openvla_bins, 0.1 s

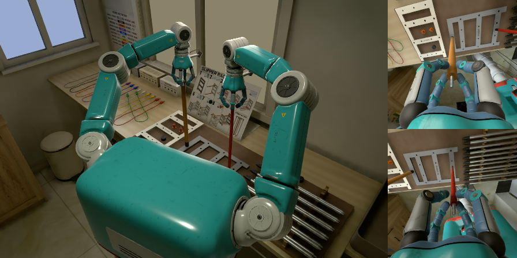R 144 -90 1021, 3 80 60, -12 60 -79, 20, tips 0 -17 123, 17 0 123, 0 16 123, -17 0 123. L -45 -201 1181, 2 80 60, 98 9 -16, 23, tips 0 19 123, 17 0 123, 0 -18 122, -19 0 123. Base. Camera 946, -3 -80 -61

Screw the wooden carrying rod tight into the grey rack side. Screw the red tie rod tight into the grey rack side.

128 128 128 127 92 100 42 128 128 128 128 128 128 128 128 128 128 128 128 128 128 128 127 93 101 45 128 128 128 128 128 128 128 128 128 128 128 128 128 128 128
